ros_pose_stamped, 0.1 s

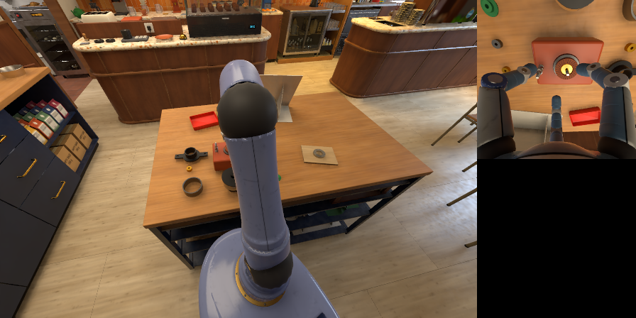R 494 -164 170, 0 0 -100, 80 60 -1, 68, tips 0 -42 146, 36 21 146, -37 21 146. Base. Head -30 48. Camera 8 111 645, 58 -34 -74, -50 -86 0
pose: {position: {x: 0.4939, y: -0.1639, z: 0.1705}, orientation: {x: -0.447, y: -0.895, z: 0.002, w: 0.001}}
gripper: {position: 0.0681}
thumb: {thumb_x: 0.0000, thumb_y: -0.0420, thumb_z: 0.1465}
index: {index_x: 0.0364, index_y: 0.0212, index_z: 0.1464}
middle: {middle_x: -0.0365, middle_y: 0.0209, middle_z: 0.1463}
base: {forward: 0.0000, left: 0.0000, turn_left: 0.000}
head: {pan: -0.528, tilt: 0.835}

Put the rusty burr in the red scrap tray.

pose: {position: {x: 0.5162, y: -0.1493, z: 0.1553}, orientation: {x: -0.446, y: -0.895, z: -0.001, w: -0.001}}
gripper: {position: 0.0686}
thumb: {thumb_x: 0.0000, thumb_y: -0.0423, thumb_z: 0.1465}
index: {index_x: 0.0367, index_y: 0.0214, index_z: 0.1465}
middle: {middle_x: -0.0367, middle_y: 0.0212, middle_z: 0.1463}
base: {forward: 0.0000, left: 0.0002, turn_left: 0.000}
